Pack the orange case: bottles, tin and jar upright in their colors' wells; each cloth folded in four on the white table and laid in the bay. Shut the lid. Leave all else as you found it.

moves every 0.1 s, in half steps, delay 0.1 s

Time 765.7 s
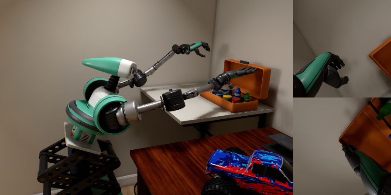C517 R638551597537409516584541536029t556603574i527643596m506653602r482645597l460623585e536589527 L607553689577556529444582489035t515478624i522428625m504428625r487428622l472426609e488595664

R483498497m498495505
R483498497
R484496498501498497500
R484496498
R484496498m498496504
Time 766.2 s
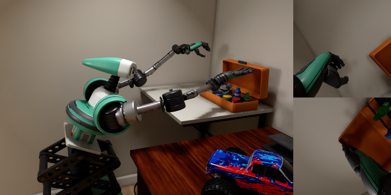C517 R635551596537409516584540537029t556603574i527643597m505652603r482645597l460623585e536588522 L607553689577556529444582489035t515478624i522428625m504428625r487428622l472426609e488595664

R483496497
R483496497m497496504
R486498497
R486498497
R483496497502498499500
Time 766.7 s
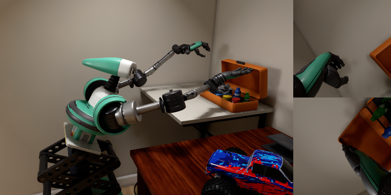C517 R632552596537408517584540537029t556603574i527644597m504652603r482645597l460623585e535588519 L607553689577556529444582489035t515478624i522428625m504428625r487428622l472426609e488595664

R483496497m498497504
R484498498
R484498498m499497503
R485498495502498499500m499497503
R486496497
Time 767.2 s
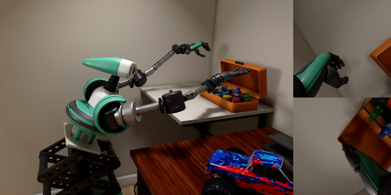C517 R628552595537408517584540537029t556603574i527643597m503653603r482645597l460623585e535587516 L606553689577556529444582489035t515478624i522428625m504428625r487428622l472426609e488595664

R489496498
R492496498m499497503
R492496498
hold
hold
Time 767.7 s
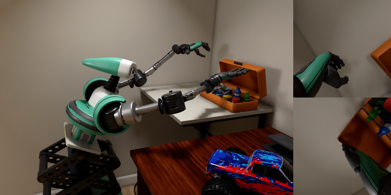C517 R626552594537408517583540538030t556603574i527643597m504654601r482645597l460623585e535587514 L606553689577556529444582489035t515478624i522428625m504428625r487428622l472426609e488595664

hold
R497496499501498497500
Rm499496505
R497494499
R494494499
R494494499502498496500
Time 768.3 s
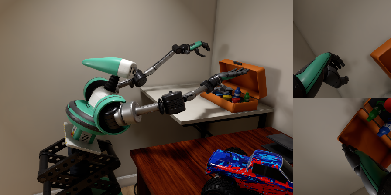C517 R626552594536408517583540538030t556603574i527643597m504654601r482645597l460623585e535587513 L606553689577556529444582489035t515478624i522428625m504428625r487428622l472426609e488595664

R494494499m499496505
R493494497
R491494497502500496500m499496505
R491496497m499496505
R491498497502500496500
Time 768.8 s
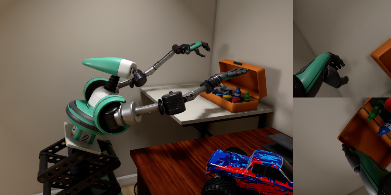C517 R625552594534407516584538539031t556603574i527643597m505656599r482645597l460623585e535588513 L607553689577556529444582489035t515478624i522428625m504428625r487428622l472426609e488595664

R491498497m498494507
R490498495502498496500
R488496496m499493507
R488496496502500496500m499494506
R489496498502500496500m499494506
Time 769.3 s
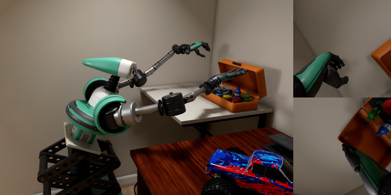C517 R623553593533407516584537539031t556603574i527643597m504656599r482645597l460623585e534588511 L607553689577556529444582489035t515478624i522428625m504428625r487428622l472426609e488595664

R489498498502500496500m499491509
R488498496502500496500m499491509
R488496496
R488494496502498496500
R488496496i500500499m499489511
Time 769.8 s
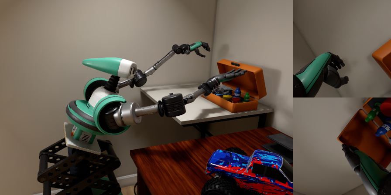C517 R621554592532406515585535539030t556603574i527643597m504655599r482645597l460623585e534589510 L607553689577557529444582489035t515478624i522428625m504428625r487428622l472426609e488595664

R489496498502500496500
R489496498502500496500i500501499m499488512
R489496498m500488512
R488498496502500496500m500490510
R488498496504500495500m499490510
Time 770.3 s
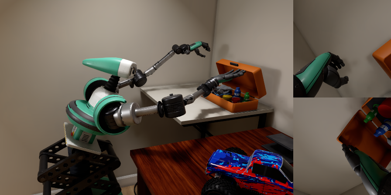C517 R620555591531406515585534540030t556603574i527644596m504653601r482645597l460623585e534589508 L607553689577556529444582489035t515478624i522428625m504428625r487428622l472426609e488595664

R490496495m499490510
R489496498502498496500i500499501
R487494499
R487496499
R490498499503500493500m497491510
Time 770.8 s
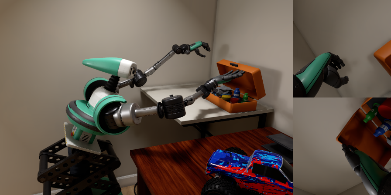C517 R618556590530406514586533540029t556603574i527643597m506652603r482645597l460623585e534590506 L607553689577556529444582489035t515478624i522428625m504428625r487428622l472426609e488595664

R490498499
R488498500502498496500m497492509
R487496499m497493507
R487498499502498496500m496493507
R489498498m496492508
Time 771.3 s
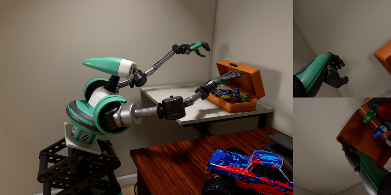C517 R616557590528405514586531539029t556603574i527643597m506653603r482645597l460623585e534591506 L607553689577556529444582489035t515478624i522428625m504428625r487428622l472426609e488595664

R489498498m495493507
R487498499502498496500
R488498500
R490496499m496494506
R490496499
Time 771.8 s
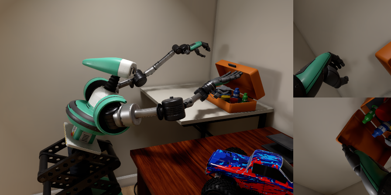C517 R614558589527405513587530540029t556603574i527643597m505653603r482645597l460623585e534591505 L607553689577556529444582489035t515478624i522428625m504428625r487428622l472426609e488595664

R491496501503498498500
Rm496494506
R494496502m496494506
hold
hold
hold
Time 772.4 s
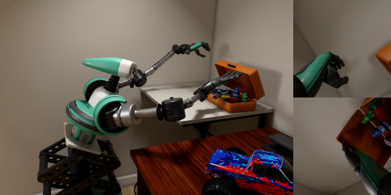C517 R613558588527404512587529540030t556603574i527643597m504653602r482645597l460623585e534592504 L607553689577556529444582489035t515478624i522428625m504428625r487428622l472426609e488595664

R497496502
R497498502m496494506
R498502504
R501506504
R502506503
R501504502m498496503
Rm499498502
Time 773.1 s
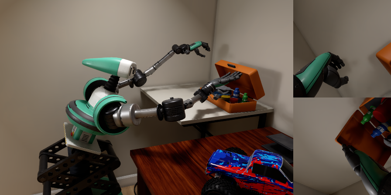C517 R614559589526404512587529540028t556603574i527643597m502650605r482645597l460623585e534592505 L606553689577556529444582489035t515478624i522428625m504428625r487428622l472426609e488595664

Rm500498501
Rm501500500
Rm501501499
hold
R497500499m501502499
R494500499m502502498
R492502498m501502498
R491502497498500501500m501501498
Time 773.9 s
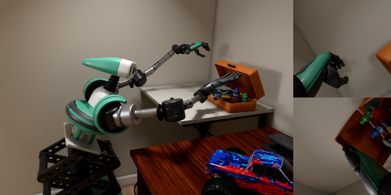C517 R613560589526404512587529541029t556603574i527643597m504652603r482645597l460623585e534593505 L606553689577556529444582489035t515478624i522428625m504428625r487428622l472426609e488595664

R487504494
R484504494498502501500
R482506495
R485506495498500501500
R488506493499500503500
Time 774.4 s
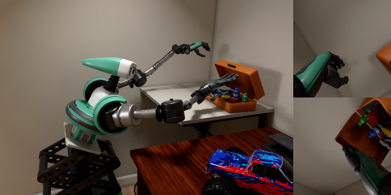C517 R610562588527405513587530540029t556603574i527643597m504653602r482645597l460623585e533593502 L606553689577556529444582489035t515478624i522428625m504428625r487428622l472426609e488595664

R490506495
hold
R496502501
R497500499
hold
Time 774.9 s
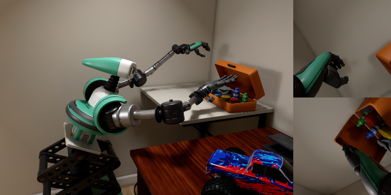C517 R608563587528405514586531540029t556603574i527643597m504653602r482645597l460623585e533593500 L606553689577556529444582489035t515478624i522428625m504428625r487428622l472426609e488595664

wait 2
R499496498504500502500
R499492496509498506500
R498488494513496508500
R499484491517496511500
R500482488524496515500
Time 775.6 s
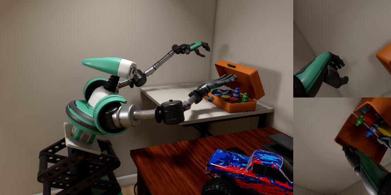C517 R608562586532406509584532543029t556603574i527643597m504653602r482645597l460623585e533593500 L606553689577556529444582489035t515478624i522428625m504428625r487428622l472426609e488595664

R500480486530496516500e500488507
R500482488531496518500e500490507
R500484488532494520500e501496504
R500488488534494519500e502498506
R502492489533496517500
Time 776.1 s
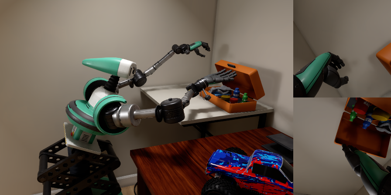C517 R609557582547413487577533554029t556603574i527643597m504653602r482645597l460623585e533592501 L606553689577556529444582489035t515478624i522428625m504428625r487428622l472426609e488595664

R503494491533496517500
R504494488533496517500
R502492489533496517500
R502492492533496517500
R501494494533496517500
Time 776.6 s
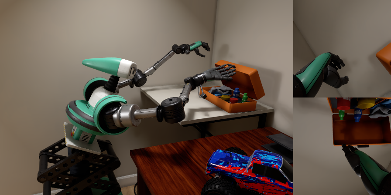C517 R611556578561429465570527566029t556603574i527643597m504653602r482645597l460623585e534592503 L606553689577556529444582489035t515478624i522428625m504428625r487428622l472426609e488595664

R501496497533498517500e502492513
R502496499534498516500
R499494503534498516500
R501496502533496517500
R502498503533496517500
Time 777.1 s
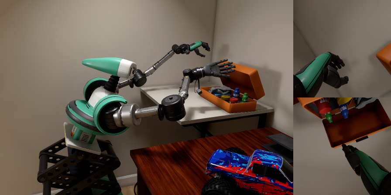C517 R612556577572454448564516575029t556603574i527643597m504653602r482645597l460623585e534591508 L606553689577556529444582489035t515478624i522428625m504428625r487428622l472426609e488595664

R504500502533498517500
R504498502533498517500
R504498502534498516500
R504500502534498516500e500490514
R505502504531498515500
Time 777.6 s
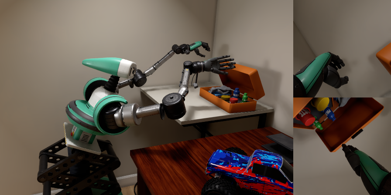C517 R613557578579487440561501579029t556603574i527643597m504653602r482645597l460623585e535590513 L606553689577556529444582489035t515478624i522428625m504428625r487428622l472426609e488595664

R505498504531498515500
R506502506533498517500
R507502507533498517500
R508504512533498517500
R504504514534498516500
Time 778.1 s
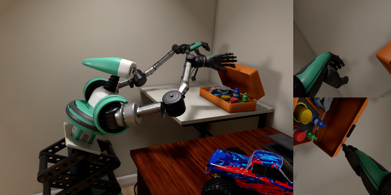C517 R615559579579517442560487579029t556603574i527643597m504653602r482645597l460623585e536589518 L606553689577556529444582489035t515478624i522428625m504428625r487428622l472426609e488595664

R505506516534500516500
R507506517533500517500
R505506518533498517500
R507506517533498517500
R507506517533498517500
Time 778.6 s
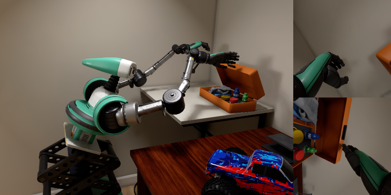C517 R617562584575547453563474573029t556603574i527643597m504653602r482645597l460623585e536589525 L606553689577556529444582489035t515478624i522428625m504428625r487428622l472426609e488595664

R508506519531500515500
R509506518531500515500
R510506520533500517500
R510504520533500517500e495492518
R509502521533500517500
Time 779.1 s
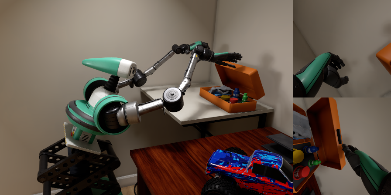C517 R619565589566568468568465565029t556603574i527643597m504653602r482645597l460623585e536589530 L606553689577556529444582489035t515478624i522428625m504428625r487428622l472426609e488595664

R509502521533502517500
R511504524533502517500
R514506525533502517500
R515508523534500516500
R515512523533500514500
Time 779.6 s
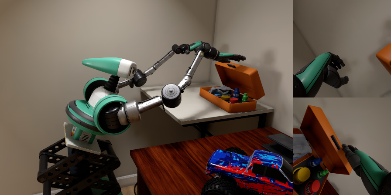C517 R622567597551586493576459551029t556603574i527643597m504653602r482645597l460623585e534586538 L606553689577556529444582489035t515478624i522428625m504428625r487428622l472426609e488595664

R517516522531502515500
R518520520526502514500
R516520518521502510500
R512516511514500507500
R507510507510500505500
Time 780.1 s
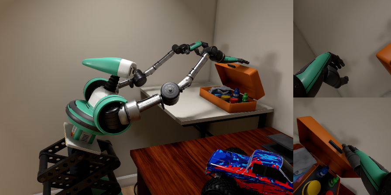C517 R626572603540591513581458540029t556603574i527643597m504653602r482645597l460623585e533586542 L606553689577556529444582489035t515478624i522428625m504428625r487428622l472426609e488595664

hold
hold
hold
R500500500
hold
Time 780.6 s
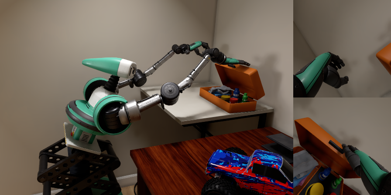C517 R627573604538591518582458538029t556603574i527643597m504653602r482645597l460623585e533586543 L606553689577556529444582489035t515478624i522428625m504428625r487428622l472426609e488595664

hold
R497500499
hold
R499504498
R499506498
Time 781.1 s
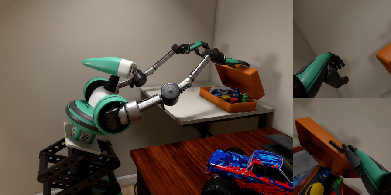C517 R626574604538591518582458538029t556603574i527643597m504653602r482645597l460623585e533587542 L606553689577556529444582489035t515478624i522428625m504428625r487428622l472426609e488595664

R497508499
R497510499
R497510499
R500510500
R503498501i500498503
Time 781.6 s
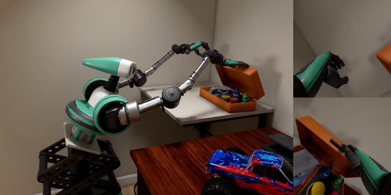C517 R626575604539590518582457538030t556604574i527645594m504653602r482645597l460623585e534590540 L606552689577556529444582489035t515478624i522428625m504428625r487428622l472426609e488595664

Rt502500500i500497504r501499501
Rt500501500
hold
Ri500498502
Rt500500501
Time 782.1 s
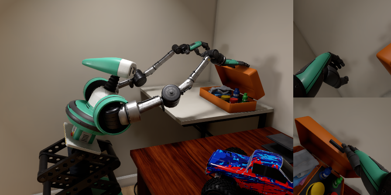C517 R626575604538591518582458538029t557604574i527644596m504653602r483644598l460623585e534589541 L606553689577556529444582489035t515478624i522428625m504428625r487428622l472426609e488595664

R497502499t499500500i500498502
R496502498499500503500t501499500
R492504495498500504500t499500500i500498503
R488504496496500505500
R484506494497500507500t498501500i500497503
R480506492497500507500
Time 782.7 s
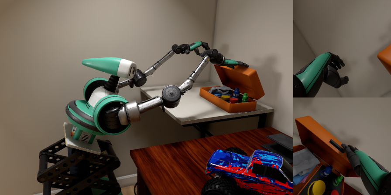C517 R624575604537592517583460539030t556603574i527645595m504653602r483644598l460623585e534590540 L606552689577556529444582489035t515478624i522428625m504428625r487428622l472426609e488595664

R477506491495500508500t501500500
R476506489497500509500t501500500i500497503
R475506490497500509500t500500501
R475508490497500507500t499500500i500497503
R476508489497500507500i499497503l499500500
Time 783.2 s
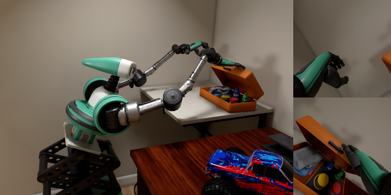C517 R618576601532594514585465540029t557604574i527643597m504653602r483644598l461623585e536592537 L606553689577556529444582489035t515478624i522428625m504428625r487428622l472426609e488595664

R476508489497500507500i499497503
R475508490497500507500i499497503
R475508490497500507500i500499502
R475506490
R475508490499500506500i500503497
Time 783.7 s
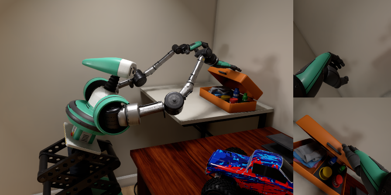C517 R611579598527596512587470540028t556604574i526640601m504653602r483644598l460623585e537596531 L606553689577556529444582489035t515478624i522428625m504428625r487428622l472426609e488595664

R477512491i500503496
R477512491498498504500
R477514491
R477514494499500503500i500501500
R478514493499500503500
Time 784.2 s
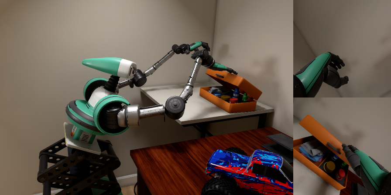C517 R605583596524596511587473541029t556604574i527643597m504653602r483644598l460623585e538601527 L606553689577556529444582489035t515478624i522428625m504428625r487428622l472426609e488595664

R478516493498500504500
R480518492
R481520493i500501499
R481520493e500514478
R482520495
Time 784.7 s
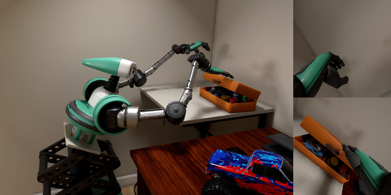C517 R599588594523597510588475541030t556604574i527644596m504653602r483644598l460623585e539605522 L606553689577556529444582489035t515478624i522428625m504428625r487428622l472426609e488595664

R484520494i500501499
R484522494
R486522493
R485522495
R487520494
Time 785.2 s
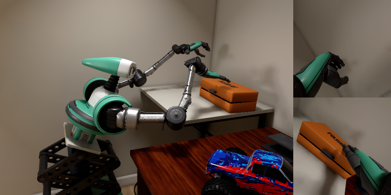C517 R595593592523597510588475541030t556604574i527645595m504653602r483644598l460623585e539609518 L606553689577556529444582489035t515478624i522428625m504428625r487428622l472426609e488595664

R488518496
R492514498
R496510498
hold
hold
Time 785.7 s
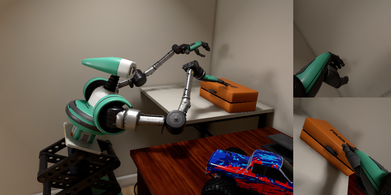C517 R593598591523597510588475541030t556604574i527645595m504653602r483644598l460623585e538613516 L606553689577556529444582489035t515478624i522428625m504428625r487428622l472426609e488595664

hold
R497500499
hold
R500502500
R500504500
R498506501
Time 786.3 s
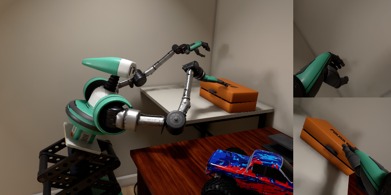C517 R593598591523597510588475541030t556604574i527645595m504653602r483644598l460623585e538613516 L606553689577556529444582489035t515478624i522428625m504428625r487428622l472426609e488595664

R497506499
R499508498
R499508498
R498508501
R498508501
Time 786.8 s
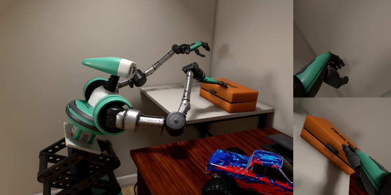C517 R593600591523597510588475541030t556604574i527645595m504653601r483644598l460623585e538615515 L606553689577556529444582489035t515478624i522428625m504428625r487428622l472426609e488595664

R499508498m500500501
R499510498m500500501
R500512500r499500500
R500512500499500503500i500499501m500497503
R500514500m501497504r499499502
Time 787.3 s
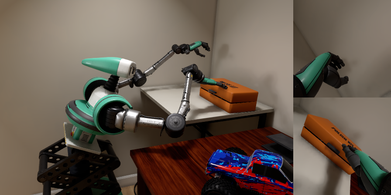C517 R592602591524597511587474541032t556604574i527646594m504656599r482646596l460623585e538616514 L606552689577556529444582489035t515478624i522428625m504428625r487428622l472426609e487595664

R502516499m501496505
R502516499m501495507r500497503
R501500502498500501500i500497503m501495506r500496504
R503498501498500504500
Ri500496504m501495506
